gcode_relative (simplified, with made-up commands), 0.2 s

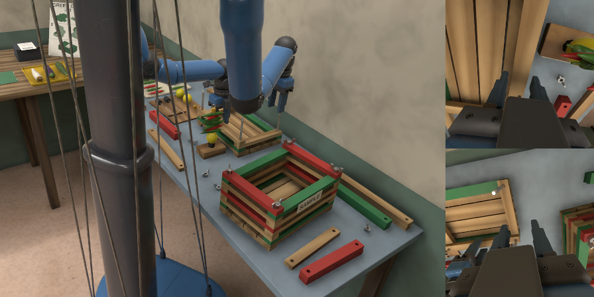R 498 -223 199, -1 0 -100, -48 -88 0, 42. L 473 -14 82, 0 0 -100, -87 49 0, 42. Base. Camera -766 -568 843, 77 33 -55, 43 -90 7

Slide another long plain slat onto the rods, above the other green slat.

T1 G91 G1 X-10.0 Y-29.0 Z-8.2 A0.7 B1.5 C6.6 S41.9
T2 G91 G1 X0.4 Y0.1 Z34.4
